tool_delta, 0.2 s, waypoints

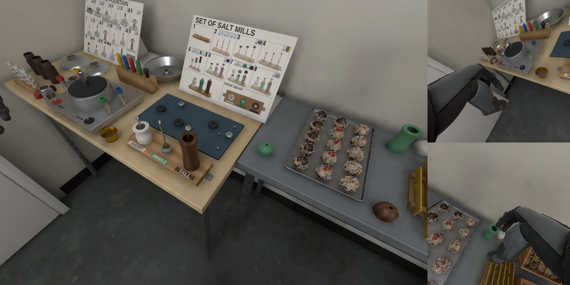R 536 317 364, -4 100 4, 61 -1 79, 63, tips 16 7 124, 27 86 125, 6 86 125, -13 40 66. L -452 288 312, -2 100 1, 47 2 -88, 10, tips 16 -28 123, 25 -65 125, 6 -43 74, -13 -40 67. Base. Head 0 49. Camera 1393, 0 75 66, 100 0 0

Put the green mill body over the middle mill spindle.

R484549514498504510501t500500500i500500500m500501500r500500500 L500500500500500500501t500500500i500500500m500500500r500500500 B500500500
